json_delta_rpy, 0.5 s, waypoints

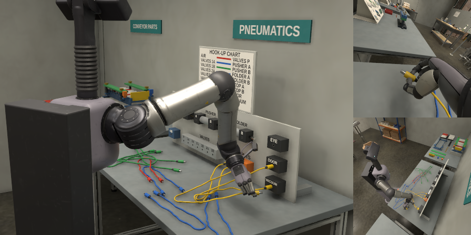R 402 -407 921, 21 -43 -88, -90 -44 0, 2, tips 15 28 90, 16 49 92, 5 37 53, -8 36 48. Base. Camera -835 -832 1488, 84 50 -23, 51 -86 1

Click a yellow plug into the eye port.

{"arm": {"position": {"x": 79.3, "y": 38.9, "z": 124.3}, "rotation": {"roll": 6.8, "pitch": 3.7, "yaw": 30.4}, "grip": 0.00, "thumb": {"thumb_x": 2.8, "thumb_y": 21.6, "thumb_z": -15.4}, "index": {"index_x": 5.0, "index_y": -21.6, "index_z": -17.2}, "middle": {"middle_x": 0.0, "middle_y": -0.5, "middle_z": 0.6}, "ring": {"ring_x": 0.0, "ring_y": -0.8, "ring_z": 0.6}}}
